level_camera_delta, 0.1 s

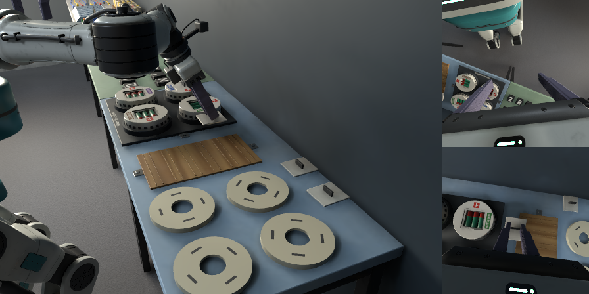R -35 413 886, 40 90 16, 37 0 -93, 27. L -525 198 1094, 0 100 0, -81 0 59, 128. Base. Camera 483, -1 51 86, 100 2 0

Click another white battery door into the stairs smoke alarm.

R449497521500500501490 L500499500500500500500 B500500500
